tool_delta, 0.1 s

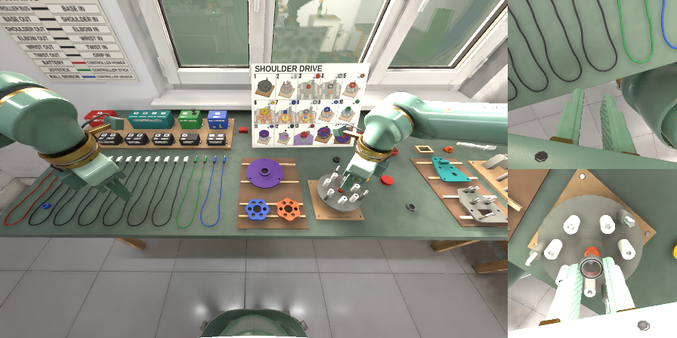R 265 397 270, 1 100 -2, 63 0 78, 24. L -304 336 204, 0 100 0, 85 0 -52, 20. Base. Head 0 51. Camera 494, 0 78 63, 100 0 0

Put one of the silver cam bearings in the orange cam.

R502500501500491500476 L500500500500500500500 B500500500
